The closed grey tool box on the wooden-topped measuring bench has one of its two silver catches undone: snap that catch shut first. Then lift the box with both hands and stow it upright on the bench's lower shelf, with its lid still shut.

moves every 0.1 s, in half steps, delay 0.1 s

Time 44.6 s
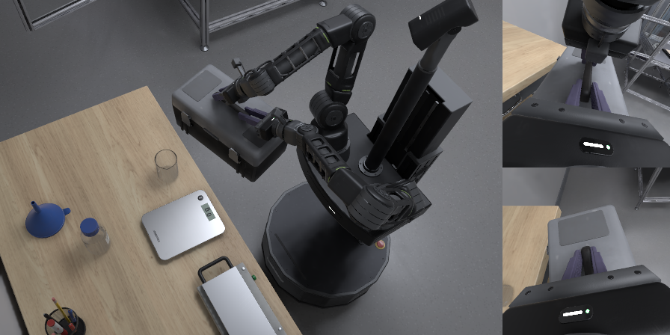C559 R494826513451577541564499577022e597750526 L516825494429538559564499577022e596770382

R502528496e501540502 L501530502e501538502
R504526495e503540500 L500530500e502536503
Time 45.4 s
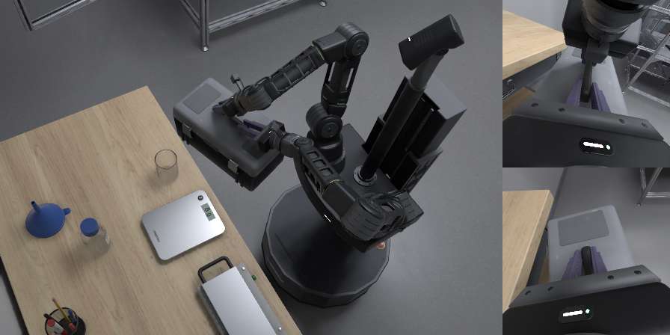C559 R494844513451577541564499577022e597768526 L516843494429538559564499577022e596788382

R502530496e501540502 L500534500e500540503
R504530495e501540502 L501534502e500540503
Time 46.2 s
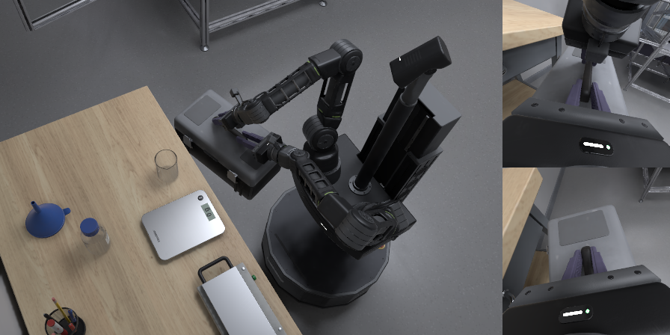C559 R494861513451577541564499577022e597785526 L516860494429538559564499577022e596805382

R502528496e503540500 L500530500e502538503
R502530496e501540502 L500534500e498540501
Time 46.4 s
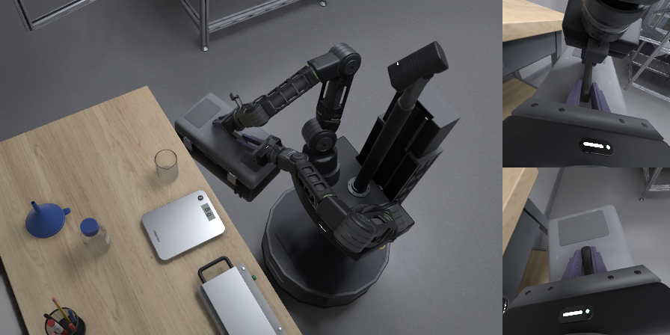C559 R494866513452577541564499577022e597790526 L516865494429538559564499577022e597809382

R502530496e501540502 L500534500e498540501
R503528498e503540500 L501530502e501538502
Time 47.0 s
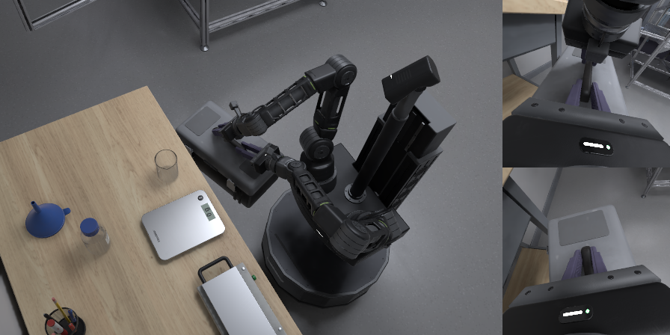C559 R494879512451577541564499577022e597803526 L516878494429538559564499577022e597823382

R502528496e503540500 L501532502e500538503
R502526496e503540500 L500530500e502536503
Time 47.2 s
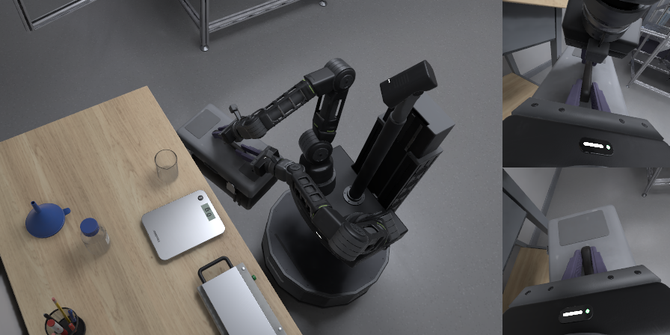C559 R494883513451577541564499577022e597808526 L516883494429538559564499577022e597827382

R502522496e503540500 L500524500e505534504
R503516498e506540501 L500518503e508530504
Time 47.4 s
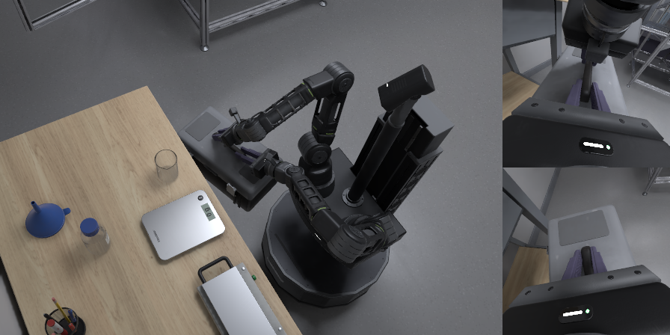C559 R494887512451577541564499577022e597812526 L516887494429538559564499577022e597831382

R503508498e506530501 L500512503e505522504
R502502496e500516500 L500506500e501514502
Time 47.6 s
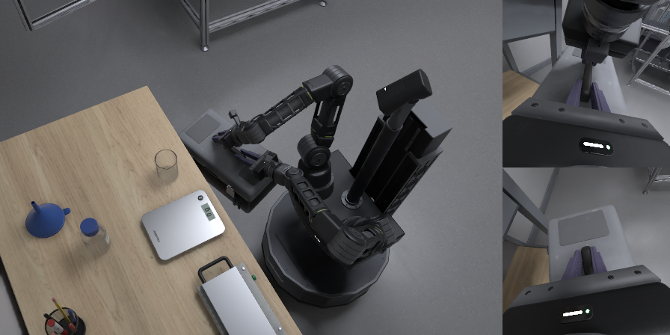C559 R494890513452577541564499577022e597816526 L516889494429538559564499577022e598834382

R501496494e500506500 Le498506501
hold
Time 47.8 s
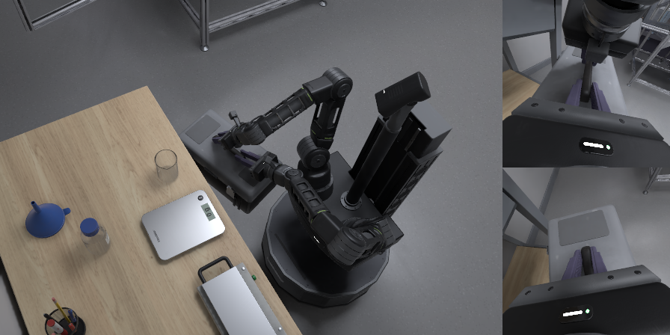C559 R494891513451577541564499577022e597816526 L516891494429538559564499577022e598835382

hold
R491502481500496503500 L493506490500494503500
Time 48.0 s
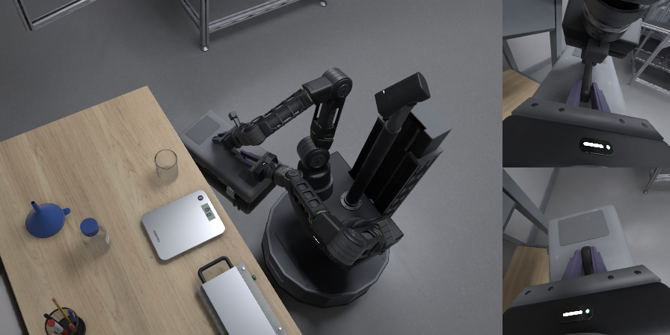C559 R494891512451577541564499577022e597816526 L516891494429538559564499577022e598835382

R480518463500488503500 L483520477500488503500
R467534445500482500500 L476536463501482502500
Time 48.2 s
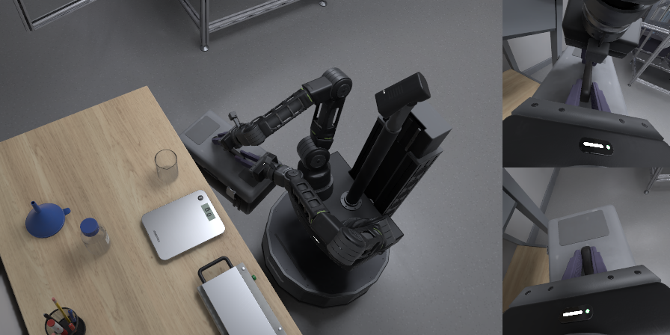C559 R492893510450577540562500579022e594816525 L515893492427538557561500579022e596837381

R460544432500478500500 L470546455500478500500
R456550426500476500500 L465552452500474500500
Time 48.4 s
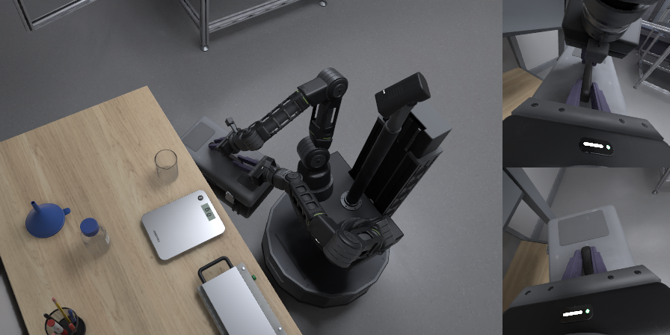C559 R488898504447577536556499583022e587815524 L512898488423538551555500583022e593840380

R453552423500474500500 L463554450500474500500
R453554418498472501500 L459556448501472502500
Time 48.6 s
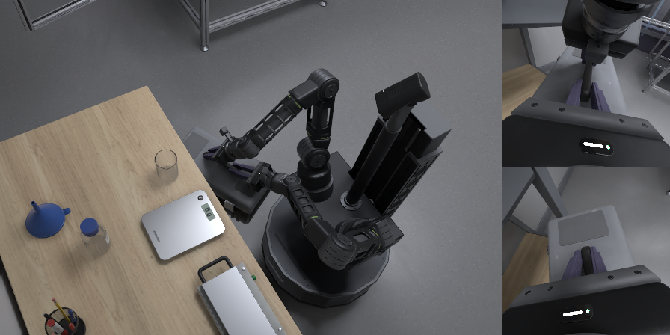C559 R483905496444577531547499588022e579815521 L508904482418538543546500589022e589844381

R453552418498472501500 L459556448500472503500
R454552417498472501500 L459554448501472502500
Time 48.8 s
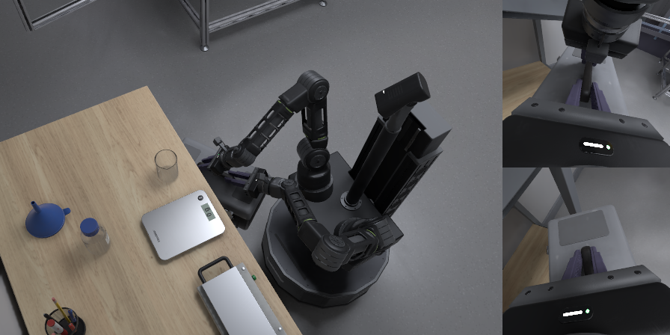C559 R479910490441577526540499592022e574816520 L505910478415538536539500592022e587847381

R454552417500472500500 L457554447500472500500
R454552417500472500500 L455554449500472500500
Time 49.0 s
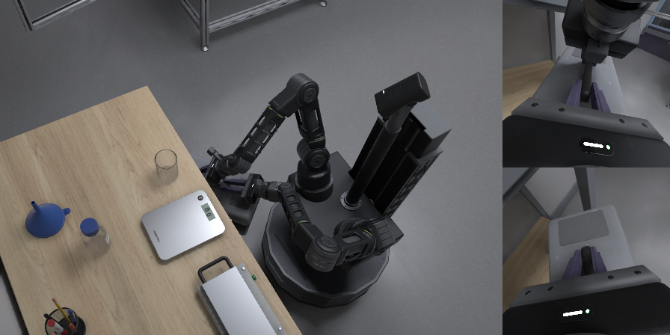C559 R472919479438576518527499596022e560819515 L499918471411538525527500596022e581854383

R455550419498472501500 L455554449500472503500
R457550417498472501500 L455552449500472503500
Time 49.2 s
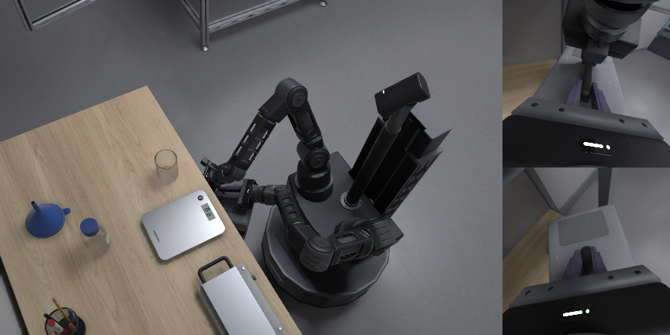C559 R466926470437577511517499599022e552822512 L494925465409538515516500599022e577860385

R457550417499472498500 L455552449500472500500
R457550417499472498500 L452552448500472500500
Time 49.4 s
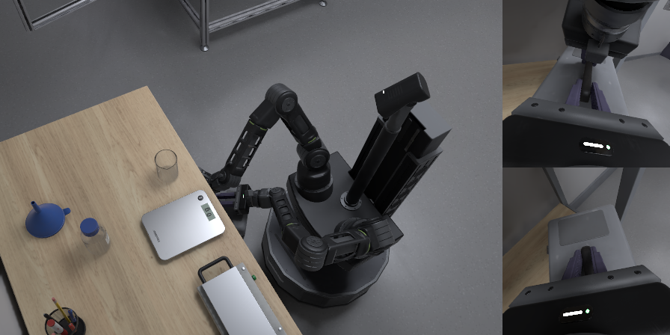C559 R461932462436577504506500600022e544827508 L489932460408538505505500600022e574865387

R459550416500472500500 L452552448501472502500
R460550418500472500500 L451554449501472502500
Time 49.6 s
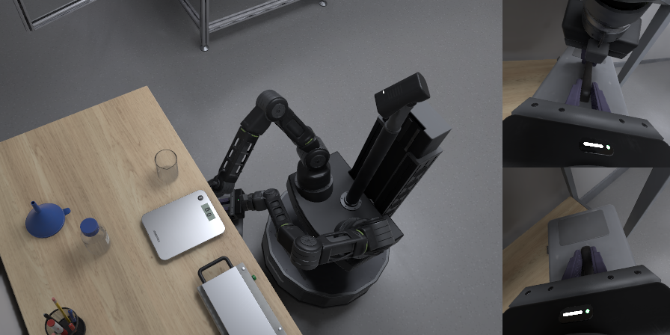C559 R456939453436577497495500600022e537832504 L484938454408538494494500600022e571871390

R461548419498472501500 L451552449500472500500e479534543
R465544424498474501500 L453548453500474500500e481516556
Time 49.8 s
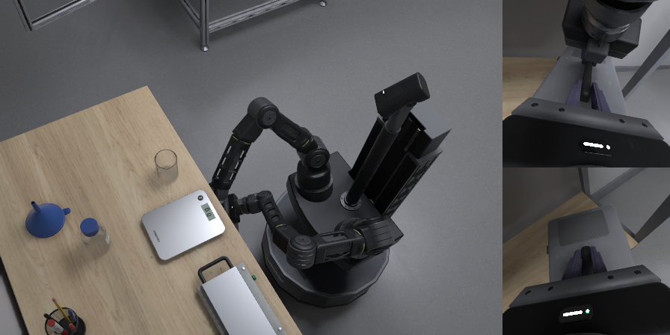C559 R451946444437577490484499599022e531838501 L479945448409538484483500599022e568875395

R469538431500476500500 L458542456500476500500e484512556
R475532442500480500500 L463534463501480502500e487522544
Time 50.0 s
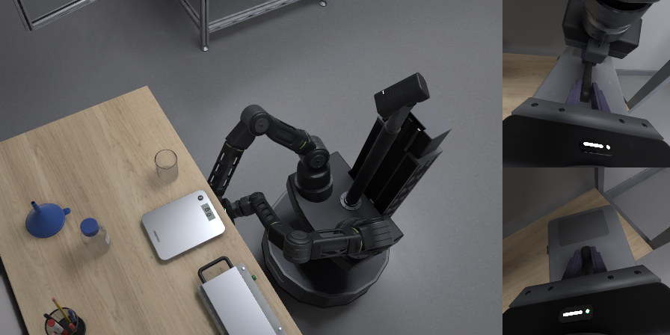C559 R446952436438577483474500596022e526844497 L474951443411538475473500596022e567876401

R480526453498486501500 L469530468500484503500
R489524468498492501500 L480528480498490501500
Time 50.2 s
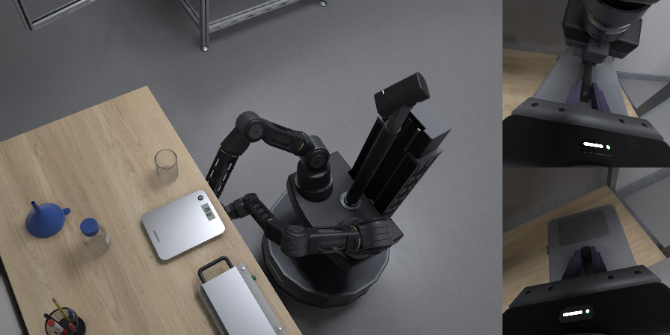C559 R443957431440577479466500594022e523849495 L470956440413538468466500594022e565880404

R498522484500496500500 L490524490
R502518496 L496520498
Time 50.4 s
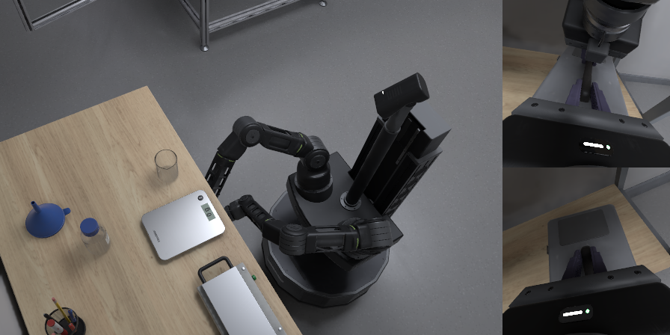C559 R442960428440577476463500593022e522852493 L468960438414538465463500593022e565883406

R503512498 L499516498501500502528
R505502496
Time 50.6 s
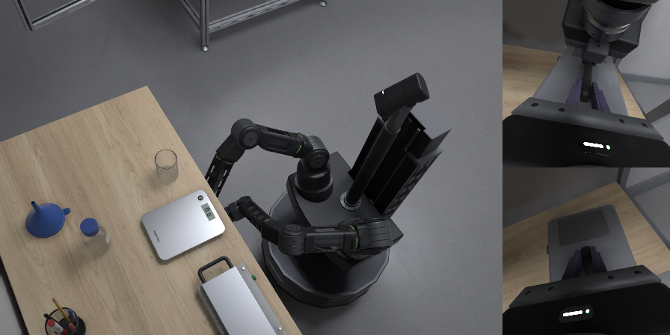C559 R442963428440577477463500593022e521854493 L468962438414538465463500593022e565885406

L500502500
hold
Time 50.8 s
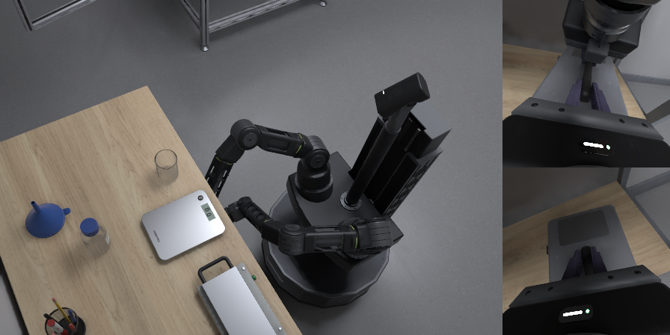C559 R441963428440577476463500593022e521854493 L468962437414537465462500593022e565885406

hold
hold
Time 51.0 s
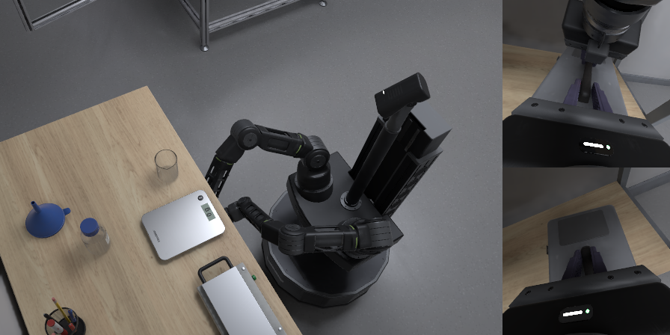C559 R442963428440577477463500593022e521854493 L468962437414537465462500593036e565885406

R504500499
hold
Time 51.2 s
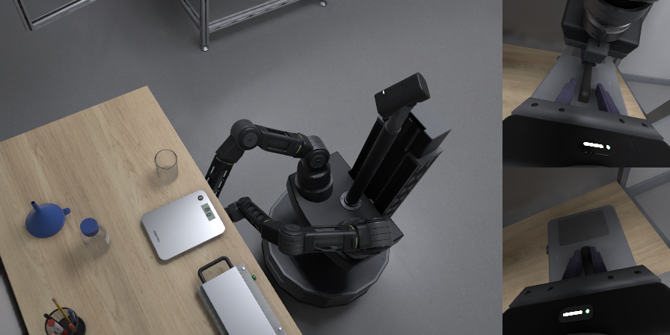C559 R442963428440577477463500593022e521854493 L468963437414537465462500593050e565885406

R502498496 L506498501
R490498483498498504500 L518488507e500480507
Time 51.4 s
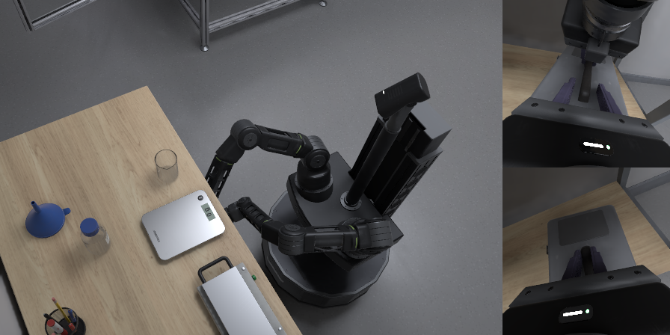C559 R442963428440577477463500593022e521854493 L468963437414537465462500593050e565885406

R472496466496494508500 L533476511e502456516
R459494453494492509500 L545468511500502500503e506438518
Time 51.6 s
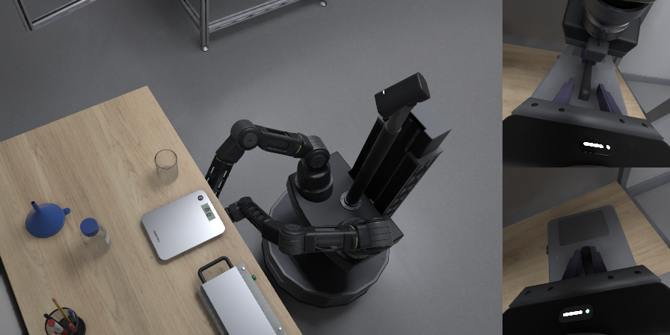C559 R441963426440576476463500593022e520854493 L469962438414538466463500593050e565883407

R453492450494492512500 L554466506500502500512e510430517
R452492448493492515500 L559468486499504498500e518422507
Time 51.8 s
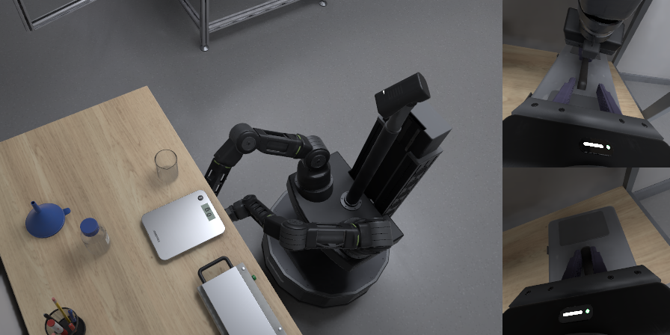C559 R435963420438574472459500591021e519859489 L476958440413537467464499593050e566873409

R451492447493492515500 L562474462499508498523e521430482
R451492447492492513500 L561482448500510500500e524444458
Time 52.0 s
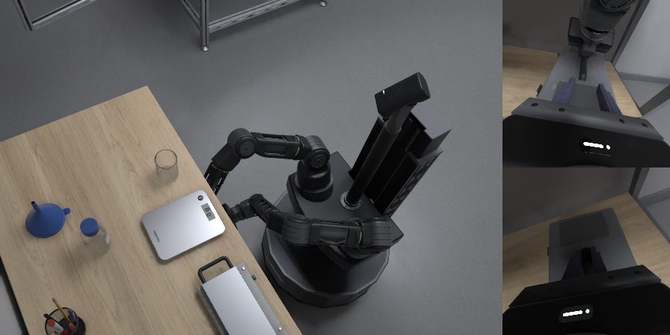C559 R430963414436570469456500590022e517864485 L482954438413537469466500594058e569864408

R449492448492492513500 L559486442500512500523
R451492449492490513500 L561486441500512500500
